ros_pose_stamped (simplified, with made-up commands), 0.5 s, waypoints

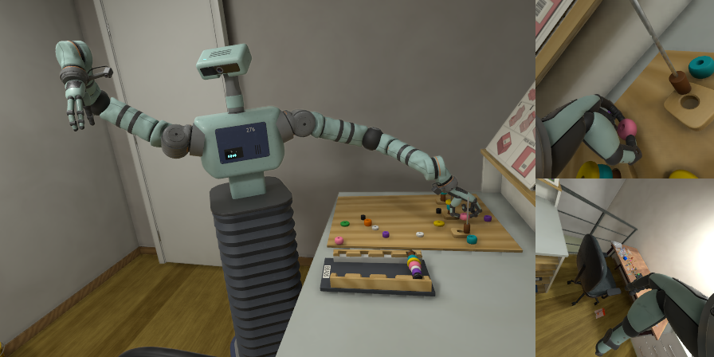R 339 -420 513, 0 0 -100, 100 0 0, 81, tips 13 -10 103, 18 89 104, 3 90 105. L 371 682 29, 0 0 -100, -50 -87 0, 14, tips 14 -20 91, 15 -57 91, 5 -37 57. Base. Camera 1279 -111 565, -95 15 -29, 19 97 -13
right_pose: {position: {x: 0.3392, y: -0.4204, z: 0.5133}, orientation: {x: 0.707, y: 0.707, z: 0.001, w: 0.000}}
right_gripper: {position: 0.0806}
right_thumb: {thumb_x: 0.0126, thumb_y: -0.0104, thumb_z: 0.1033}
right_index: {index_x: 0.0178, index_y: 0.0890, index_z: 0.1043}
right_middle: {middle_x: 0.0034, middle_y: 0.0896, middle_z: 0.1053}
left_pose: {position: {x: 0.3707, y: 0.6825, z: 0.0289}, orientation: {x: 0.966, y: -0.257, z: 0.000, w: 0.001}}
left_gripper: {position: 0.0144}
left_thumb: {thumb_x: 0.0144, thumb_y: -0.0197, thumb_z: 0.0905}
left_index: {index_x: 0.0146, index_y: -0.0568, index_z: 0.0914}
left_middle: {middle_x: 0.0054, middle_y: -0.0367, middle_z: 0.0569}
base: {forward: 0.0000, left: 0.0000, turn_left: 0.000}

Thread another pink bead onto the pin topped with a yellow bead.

right_pose: {position: {x: 0.3384, y: -0.4205, z: 0.5135}, orientation: {x: 0.707, y: 0.707, z: 0.002, w: 0.000}}
left_pose: {position: {x: 0.3368, y: 0.6819, z: 0.1317}, orientation: {x: 0.966, y: -0.257, z: 0.000, w: 0.002}}
left_gripper: {position: 0.0003}
left_thumb: {thumb_x: 0.0147, thumb_y: -0.0242, thumb_z: 0.0890}
left_index: {index_x: 0.0156, index_y: -0.0497, index_z: 0.0893}
left_middle: {middle_x: 0.0054, middle_y: -0.0367, middle_z: 0.0544}
base: {forward: -0.0001, left: 0.0000, turn_left: 0.000}
